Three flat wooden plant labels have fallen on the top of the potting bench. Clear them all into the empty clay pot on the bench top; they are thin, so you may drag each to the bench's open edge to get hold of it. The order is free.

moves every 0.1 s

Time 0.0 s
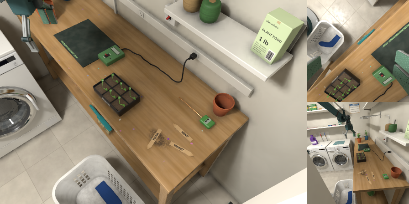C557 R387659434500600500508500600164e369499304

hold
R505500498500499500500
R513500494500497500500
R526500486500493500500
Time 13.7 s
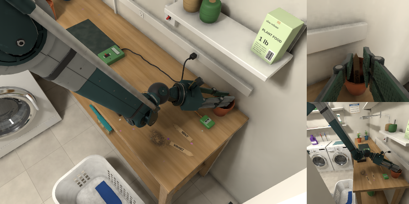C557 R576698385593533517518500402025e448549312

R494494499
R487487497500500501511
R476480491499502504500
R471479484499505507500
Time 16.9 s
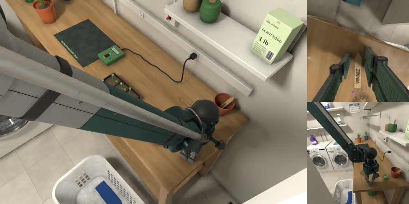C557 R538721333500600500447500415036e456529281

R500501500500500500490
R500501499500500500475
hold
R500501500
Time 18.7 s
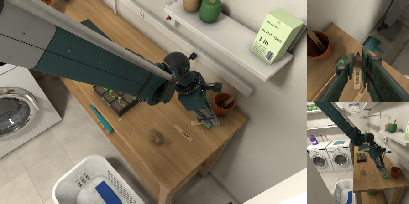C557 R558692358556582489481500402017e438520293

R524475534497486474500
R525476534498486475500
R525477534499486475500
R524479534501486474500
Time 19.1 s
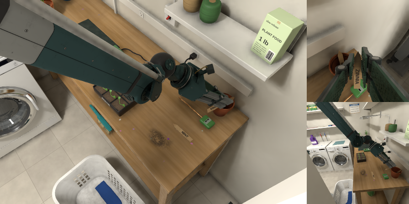C557 R569682373582558501501500400017e436523299

R522483533502486476500
R518488528502488479500
R513495519502491485500
R507501512502494491500
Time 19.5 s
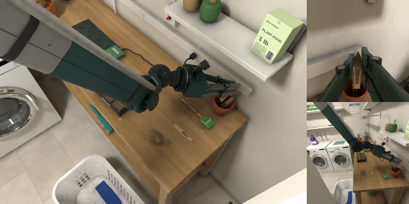C557 R576677384593535515516500401017e440532305

R503502505501497496500
hold
R500500500
hold
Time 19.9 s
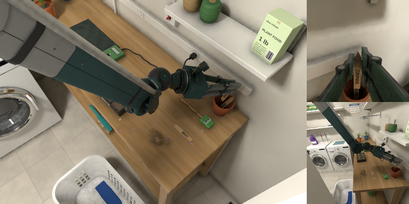C557 R576678385593533517518500402017e441534305

R500502500
R500509500
R500518501
R500527501
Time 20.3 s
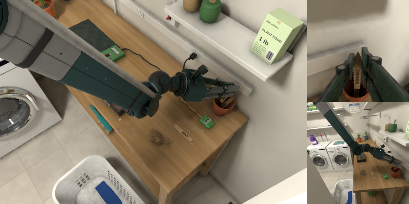C557 R576684385593532517518500402017e443537307

R499531500
R499529500
R500525499
R500517499
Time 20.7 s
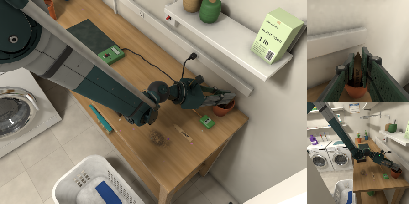C557 R576696385593532517518500402017e447547312

R500511500500500501510
R499505500500500501508
hold
hold
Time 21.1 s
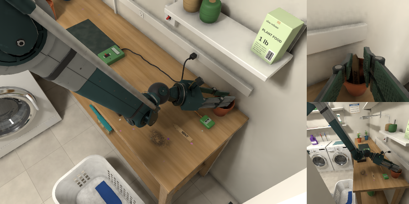C557 R576698385593532517518500402027e448549312

R500500500
hold
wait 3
R494494499
R486487497500501501511
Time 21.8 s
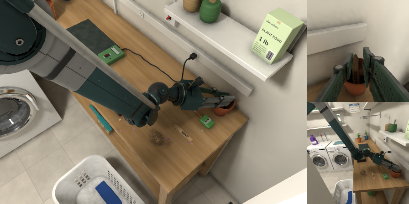C557 R576697385593533517518500402025e447548312

R476480492500504504500
R471479487499507509500
R474490483498512515500
R480505481499516519500
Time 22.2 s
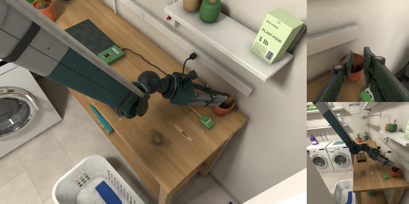C557 R565689380590542510511501401028e438534308

R484514482500518521500
R484513480501519522500
R484513480502519523500
R484514480504518523500
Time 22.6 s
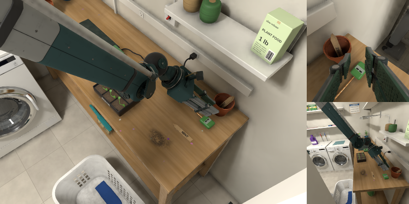C557 R556696370569571487480501402036e436528305

R484514480506518522500
R484514481507518521500
R484515481508518521500
R484516481510517521500
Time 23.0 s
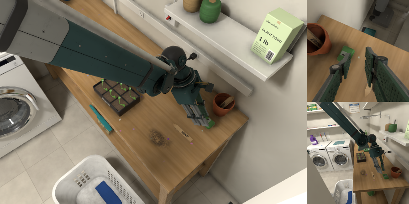C557 R549702362540590480454501411036e440527299

R485517481512518520500
R485516481513518519500
R486517483513516517500
R488517485512513515500
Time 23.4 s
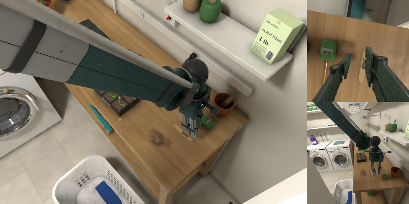C557 R542708355514598489435501424036e447527291

R492514489509509511500
R496511494505506507500
R498507497
hold
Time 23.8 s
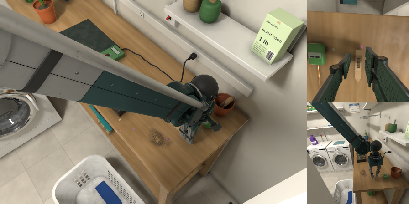C557 R539714351500600500426500433036e452529288

hold
hold
R500506500501500500500
R500512499
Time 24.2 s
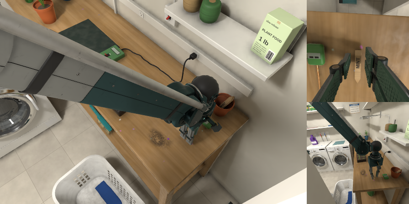C557 R539714350500600500426500433036e453530288

R501514499500500500500
R500512500
R500508500
R500505500
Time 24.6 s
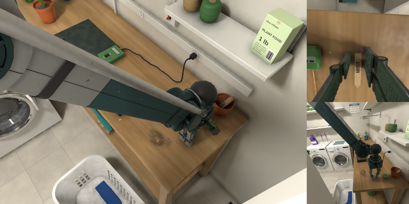C557 R539720350500600500426500433036e455533289

R500503500
hold
R500501500500500500476
hold
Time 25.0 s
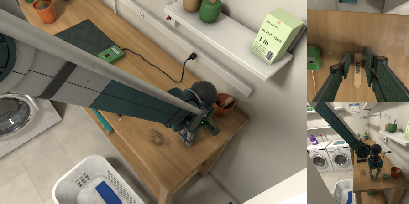C557 R539721350500600500426500433036e455533289

hold
hold
R500501500
hold
R500501500500500500494
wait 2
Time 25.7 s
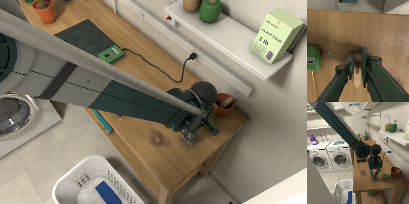C557 R539721350500600500426500433017e455533289

R501492501499499499500
R503483503496496497500
R507474507492492492500
R512469511488488486500
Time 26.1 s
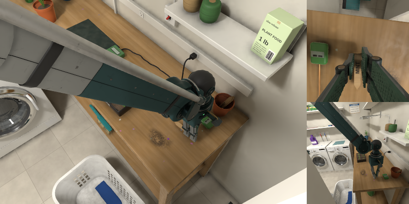C557 R542712352508599493432500427017e451530290

R514467514486485483500
R515468515486484480500
R516471515487483479500
R517472516488483478500
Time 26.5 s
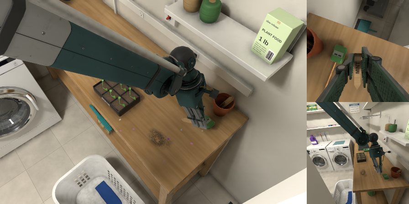C557 R548698358537591480452500412017e441525296

R518473516489483477500
R517474517491483476500
R517475518493483476500
R518476519494483476500
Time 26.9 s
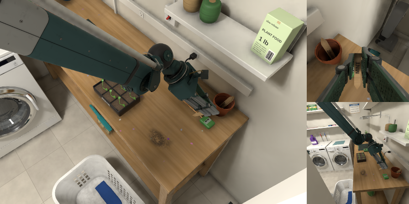C557 R555688365565573482473500404017e434523301

R520478519495483475500
R521479520497483475500
R522480521499483475500
R523481522500483476500
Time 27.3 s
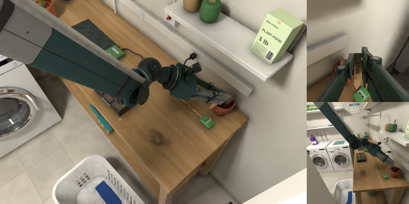C557 R566678375591541501501500400017e434527305

R524485523501484478500
R524491523502487482500
R518498519502491488500
R512502513501495493500
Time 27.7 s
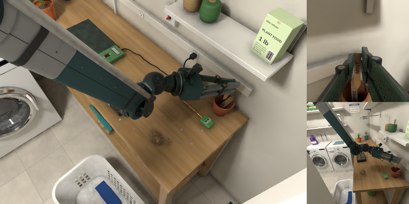C557 R574675383596522515516500401017e441537308

R507502506501497497500
hold
hold
hold
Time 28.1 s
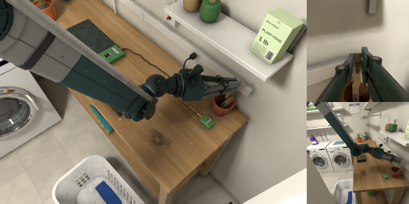C557 R576675385597519518518500402017e443539308

R498509500
R497519500
R496527500
R495530499
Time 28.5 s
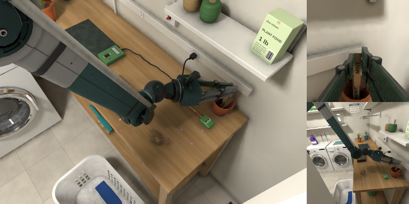C557 R575684384597518518519501402017e445545311

R495529499
R497525499
R497517499
R498511500499500502510
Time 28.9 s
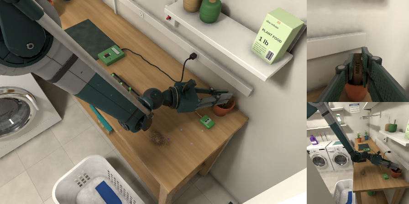C557 R573694384597518518518500402017e448553315

R499505500499500501507
hold
hold
hold
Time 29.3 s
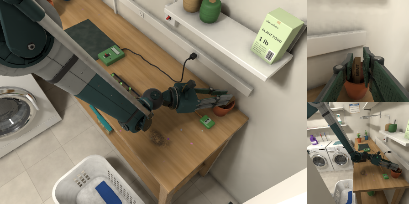C557 R573695384597519518518500402025e448554315

hold
hold
hold
R494494499500500501500
R487486497500500502540
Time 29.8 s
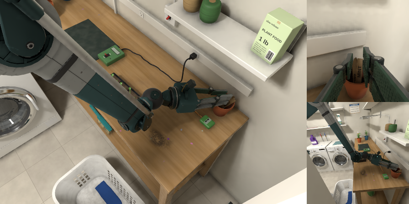C557 R572694384596519518518500402024e447552315

R477476492499500505540
R471470489499500509540
R471469487498501512540
R476473487497501515540
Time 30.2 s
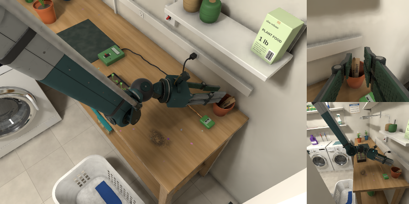C557 R560682379593532517518500402039e437532308

R479476487497500516540
R478476484497500517530
R480478484497500519500
R481478484496499521500
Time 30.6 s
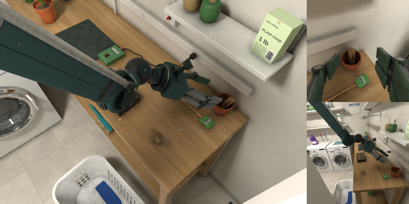C557 R551671373581556514517500401089e425511293

R482479484496499521500
R485483486497500518500
R490489490498500513500
R495494495499499508500
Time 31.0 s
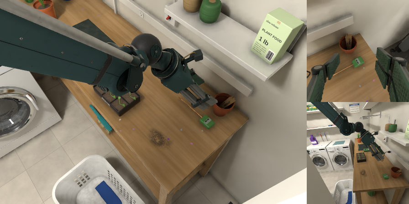C557 R544664367564576511517500402089e418499280

hold
R501500499
hold
hold
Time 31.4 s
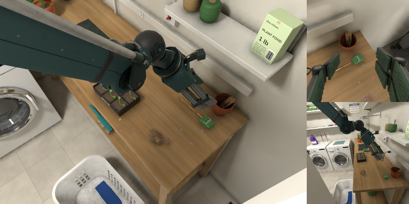C557 R543663366560579511518500402089e418498278

hold
hold
hold
hold
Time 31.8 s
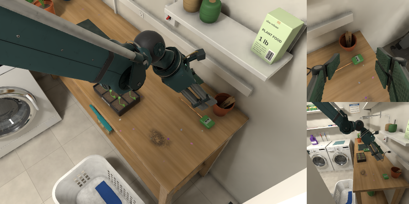C557 R543663366561579511518500402089e418498278

hold
hold
hold
hold
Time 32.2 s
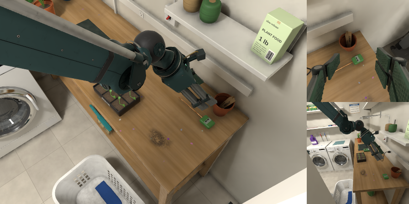C557 R543663366561579511518500402089e418498278

done
